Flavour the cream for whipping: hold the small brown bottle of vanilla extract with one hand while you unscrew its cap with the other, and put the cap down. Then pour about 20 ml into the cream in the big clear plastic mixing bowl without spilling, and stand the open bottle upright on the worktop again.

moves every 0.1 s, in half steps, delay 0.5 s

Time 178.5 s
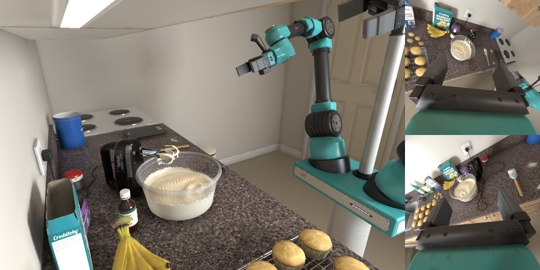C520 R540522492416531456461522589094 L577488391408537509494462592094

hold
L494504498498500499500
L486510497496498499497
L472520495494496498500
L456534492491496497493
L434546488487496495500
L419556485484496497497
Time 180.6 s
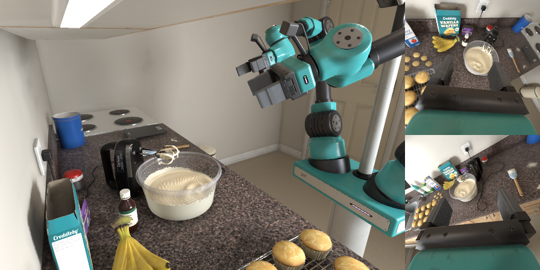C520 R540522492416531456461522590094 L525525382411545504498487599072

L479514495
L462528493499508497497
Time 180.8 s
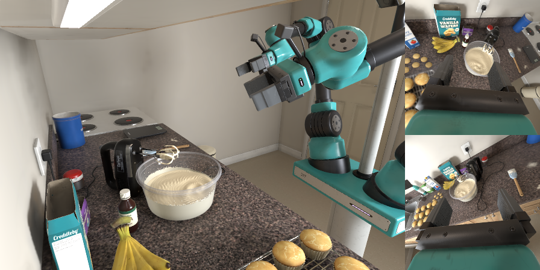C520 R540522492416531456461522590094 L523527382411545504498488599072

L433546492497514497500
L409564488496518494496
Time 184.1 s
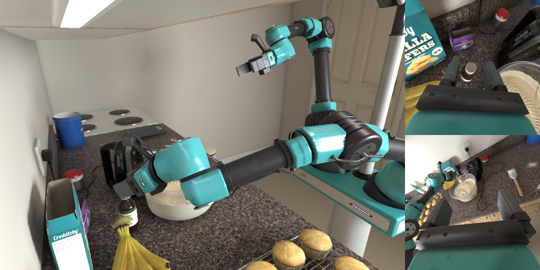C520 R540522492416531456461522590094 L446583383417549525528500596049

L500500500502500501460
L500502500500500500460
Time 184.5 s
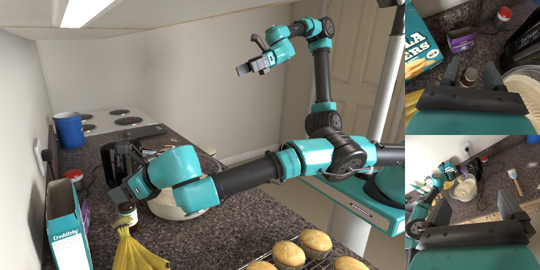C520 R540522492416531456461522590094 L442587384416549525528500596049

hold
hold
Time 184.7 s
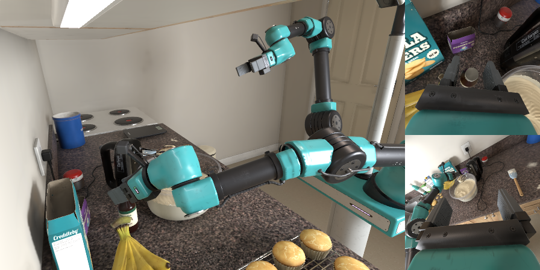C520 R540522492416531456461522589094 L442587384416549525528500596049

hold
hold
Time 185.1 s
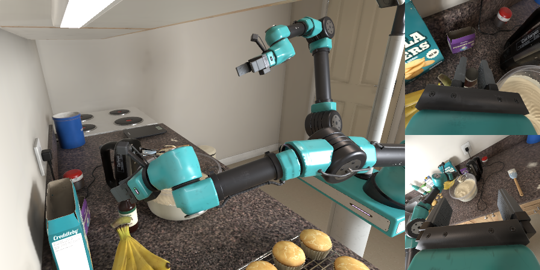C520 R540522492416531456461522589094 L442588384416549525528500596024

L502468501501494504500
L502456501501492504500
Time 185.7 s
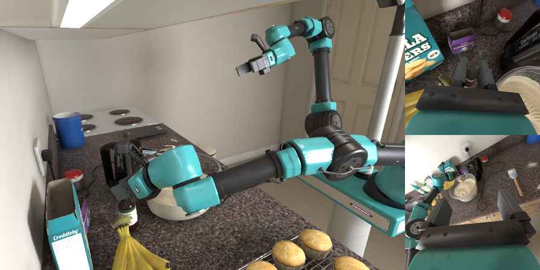C520 R540522492416531456461522589094 L442586384415548524527500596024

L539420486502476507500
L556428479501474504500
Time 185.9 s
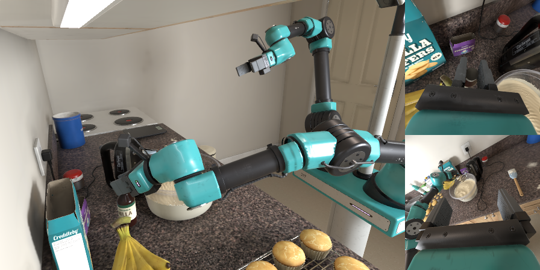C520 R540522492416531456461522589094 L443581384414546521524500597024

L578448469500474500500
L596468467501476498500
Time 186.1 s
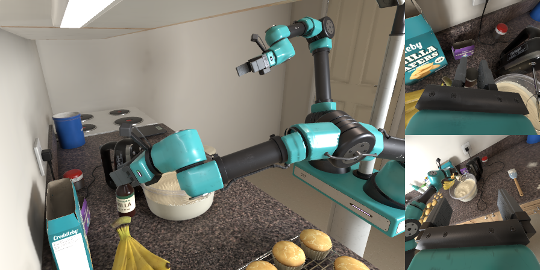C520 R540522492416531456461522589094 L443574384411543517519500598024

L610488461499476496500
L618504464500478494500
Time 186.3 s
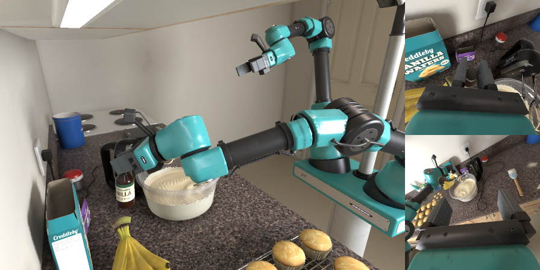C520 R540522492416531456461522589094 L445565383409540510511500599024

L618522468501478492500
L617536474503478491500
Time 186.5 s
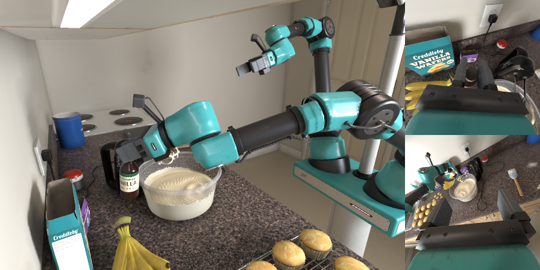C520 R540522492416531456461522589094 L451557381408538502502500600024

L611552485503478491500
L604560493503478492500
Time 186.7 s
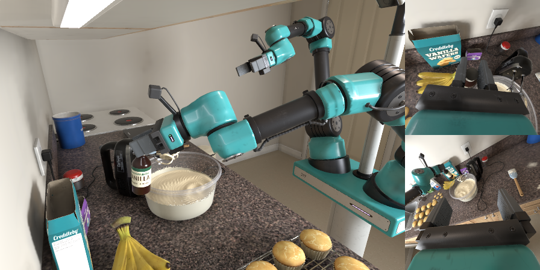C520 R540522492416531456461522589094 L460553377408538493492500600024

L596568499503478492500
L583572499503478492500
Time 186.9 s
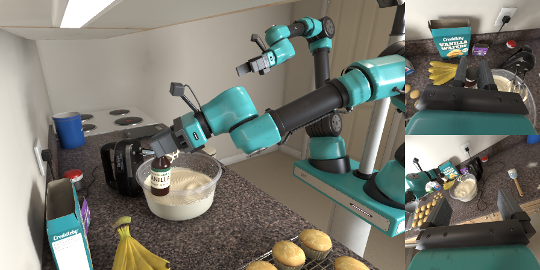C520 R540522492416531456461522589094 L473553374410540485484500599024

L561574502502480494500
L541574503501482496500
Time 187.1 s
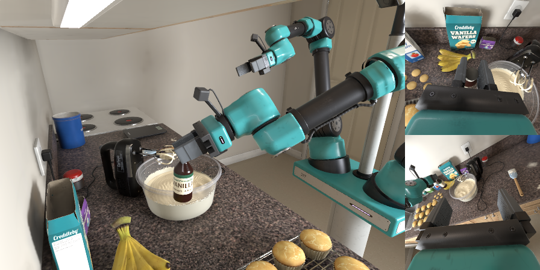C520 R540522492416531456461522589094 L486556371412543478476500597024

L524568504501486498500
L511558504500490500500
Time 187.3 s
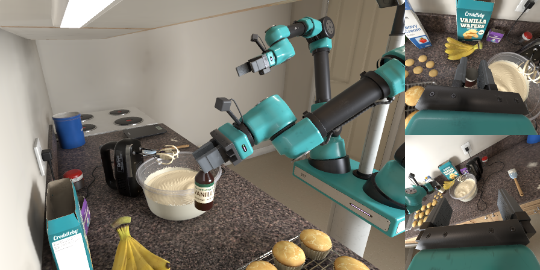C520 R540522492416531456461522589094 L497562370415545472468500595024

L503540503500494500500
L501526503501496498500
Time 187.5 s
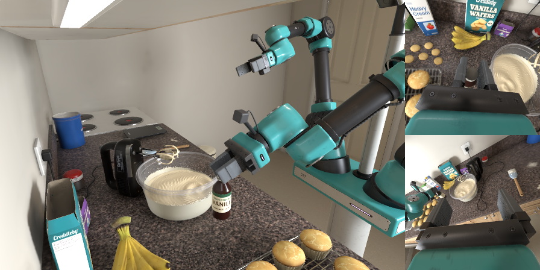C520 R540522492416531456461522589094 L506570370419547465460499592024

L502514501501496498500
L500508500
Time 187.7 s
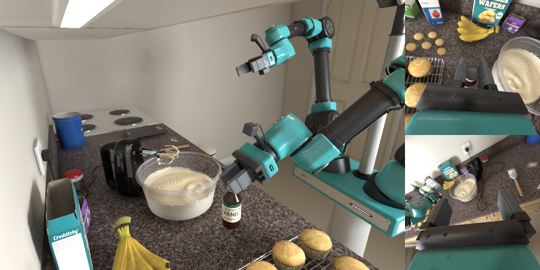C520 R540522492416531456461522589094 L511577370422548460454500589024

hold
L500504500500500500500
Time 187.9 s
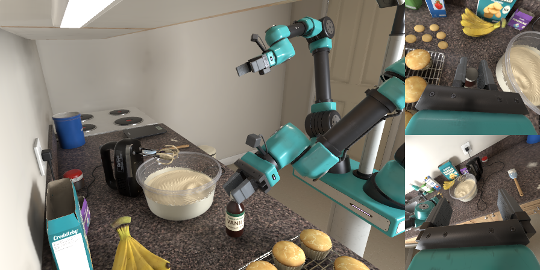C520 R540522492416531456461522589094 L513584371424548457451499587024

hold
hold
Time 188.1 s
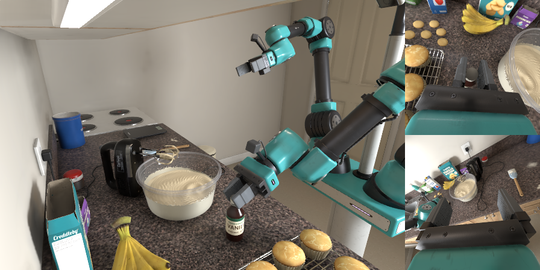C520 R540522492416531456461522589094 L513587371424549456450500586024

L500500500
hold
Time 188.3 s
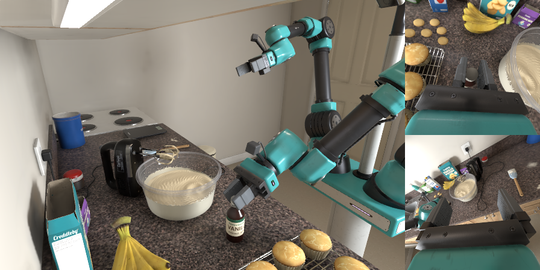C520 R540522492416531456461522589094 L513587371425549455449500586024

hold
hold
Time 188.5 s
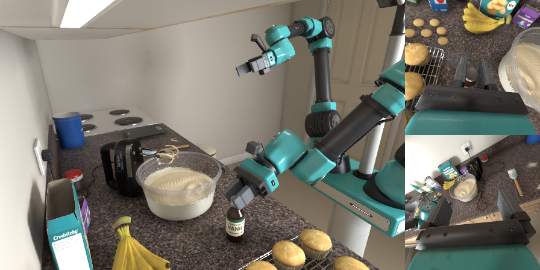C520 R540522492416531456461522589094 L513587371425548455449500586024

hold
hold
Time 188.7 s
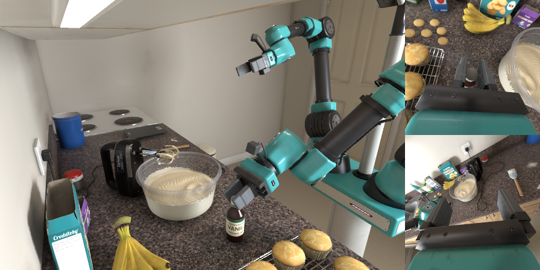C520 R540522492416531456461522589094 L513587371425548455449500586024

hold
hold
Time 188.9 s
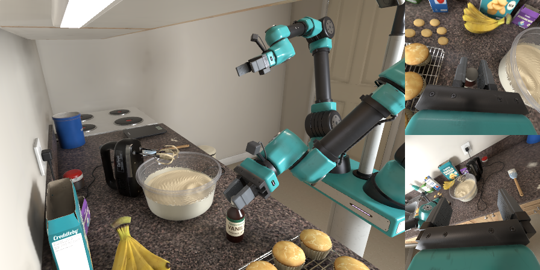C520 R540522492416531456461522589094 L513587371425548455449500586024

hold
L500500500500500500540
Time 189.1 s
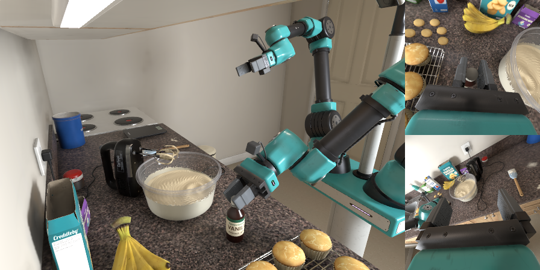C520 R540522492416531456461522589094 L513587371425548455449500586024

hold
hold
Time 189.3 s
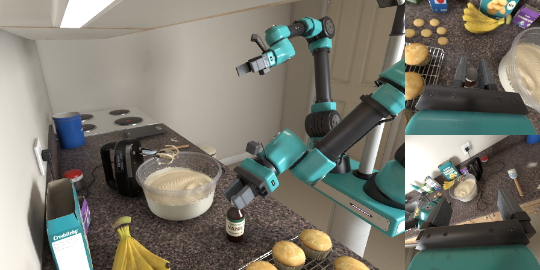C520 R540522492416531456461522589094 L513587371425548455449500586024

hold
hold
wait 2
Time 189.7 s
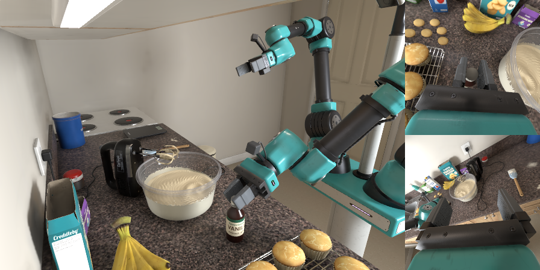C520 R540522492416531456461522589094 L513587371425548455449500586025

hold
R498500493499498502500 L500504500499500502500
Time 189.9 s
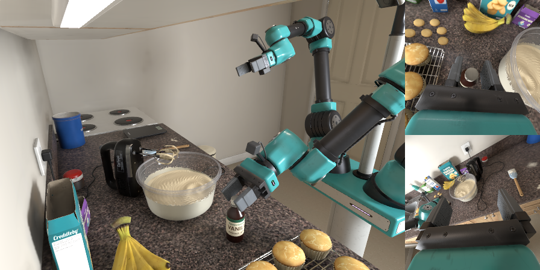C520 R540522492416531456461522589094 L513587371425548455449500586043

R496502482499492504500 L498510499497498503500
R490504461499482504494 L499522497496494507500
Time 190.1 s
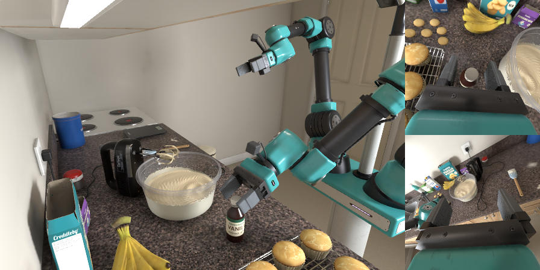C520 R540522492416531456461522589094 L513587371425548455449500586061

R485506438496470505500 L501530498492490512500
R484508429496466507488 L503534499491490514500
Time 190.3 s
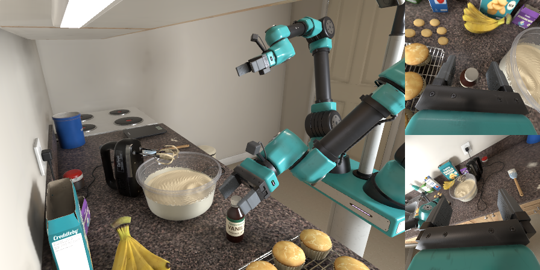C520 R540522492416531456461522589094 L513587371425548455449500586064

R487506445496472505500 L502528501491490514500
R493502470 L502526501492492512500
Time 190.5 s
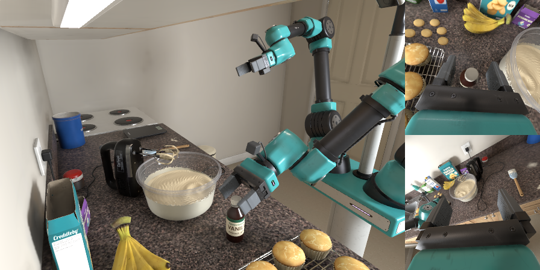C520 R540522491416530455461522589094 L513587371425548455449500586064

R498500493499496502500 L502524501492492512500
L501518498493494508500
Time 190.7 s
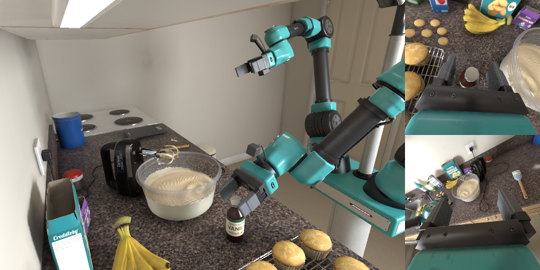C520 R539522487418529450455522587093 L513589371424545453447500585064

hold
hold
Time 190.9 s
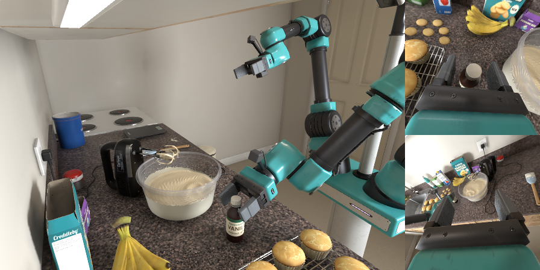C520 R537523479425526440444522580081 L513593371424540448444500583064

hold
R498500489498496499500 L502508501499498504500
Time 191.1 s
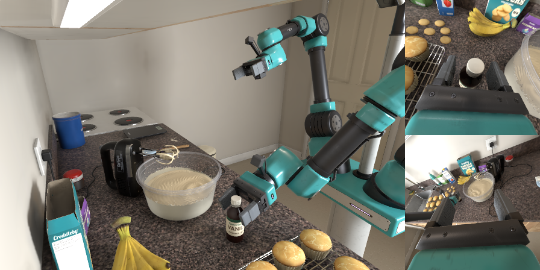C520 R536523476428525435439523576081 L513596371424535445441500581064

R494502475496488499496 L502516501496494507500
R490506454492476499500 L502528501493492508500
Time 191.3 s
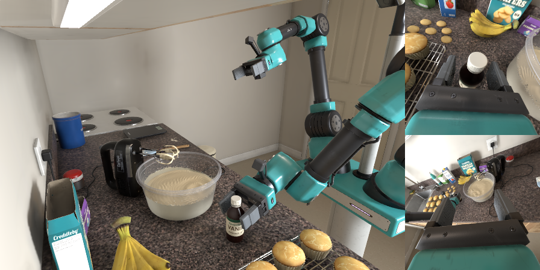C520 R536523476429525435438522576081 L514598371424530442439500579064

R486506434488466498493 L501534503490494509500
R483508414488456498500 L500530500494496506500
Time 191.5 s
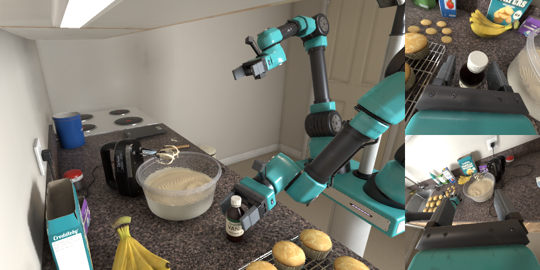C520 R536523476429525435438522576081 L514598371424530442439500579064

R480510402491448497495 L501518498497498503460
R479514394496442494500 L500510500499498502460
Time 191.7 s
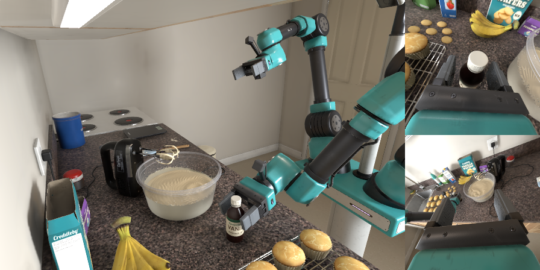C520 R536523475429524434438523575081 L514598371424529441439500579064

R483516395504440495494 L500502500500500500460
R482520392518438496500 L498500499500500500460
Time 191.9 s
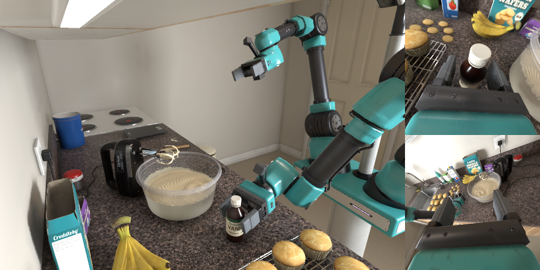C520 R535524470435523427432525569077 L514601371425525438436500577064

R482520392529440495495 L501500498500500500460
R477522393541446497500 L500500500500500500490
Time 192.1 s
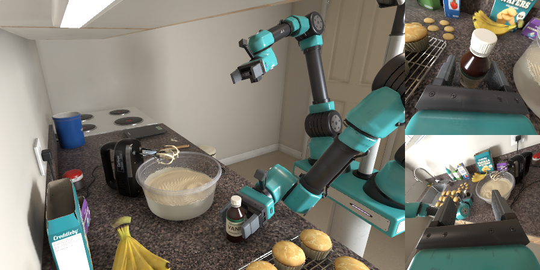C520 R534525461448520417422529556072 L514605371426521437435500576064

R475526394551454500494 L500500500500500500490
R474526396560466504500 L500500500500500500490
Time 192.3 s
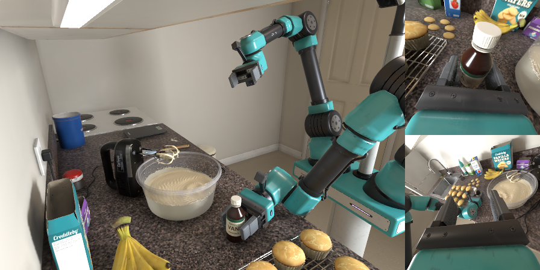C520 R532526450467519408413531538067 L514606371426521436435500576052

R472526397565478507496
R472522408562492510500
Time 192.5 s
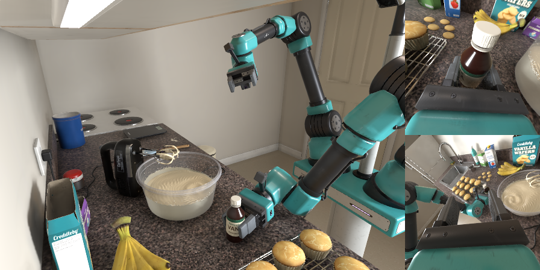C520 R530528438490525404407531518061 L514606371426521436435500576044

R474520421556502515500
R479514442542506514500
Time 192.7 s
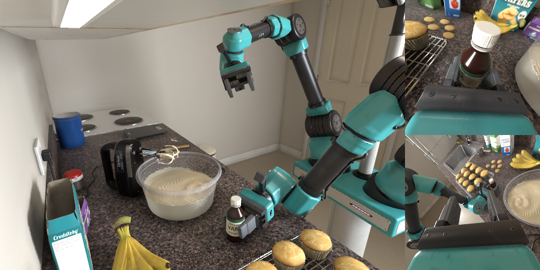C520 R527531427510539408405531503056 L514606371426521436435500576044

R487508464526506511500
R493502483513504506500
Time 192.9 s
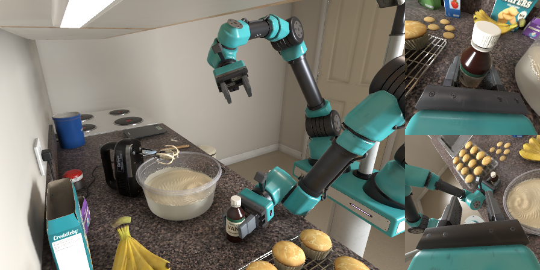C520 R524533415522558422405530496050 L514606371426521436435500576044

R498500493503502503497
R498500499500502500497
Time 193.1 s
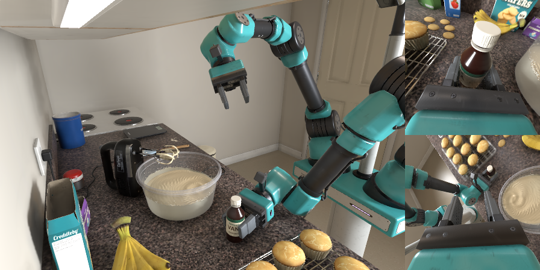C520 R521536406522576439404527499046 L514606371426521436435500576044

hold
R500500500
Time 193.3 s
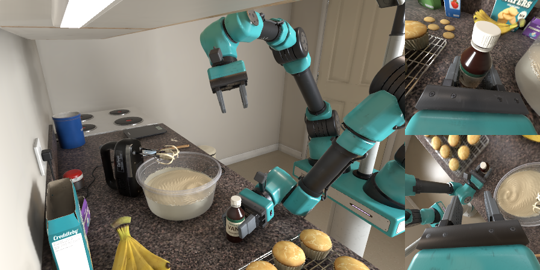C520 R519538399517586453403522505046 L514606371426521436435500576044

hold
hold
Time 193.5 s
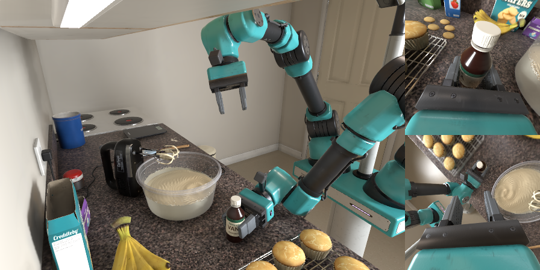C520 R519538397514589457402519507046 L514606371426521436435500576044

L500492500
L500482500
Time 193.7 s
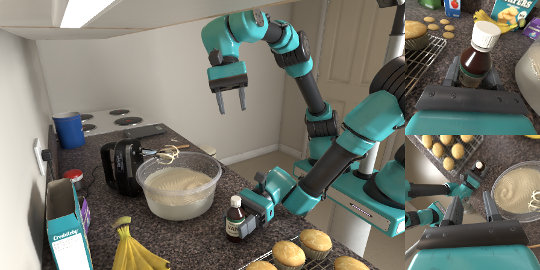C520 R518538397514589457402519508043 L514606371426521436435500576044

L502468501
L503454503
